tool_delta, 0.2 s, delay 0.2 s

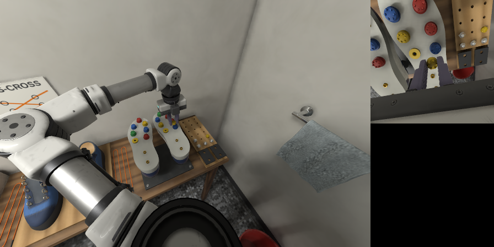R -54 429 430, 1 100 0, 91 -1 42, 20. Base. Camera 640, 0 72 70, 100 0 0

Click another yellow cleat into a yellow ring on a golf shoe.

R505401500500500500480 B500500500
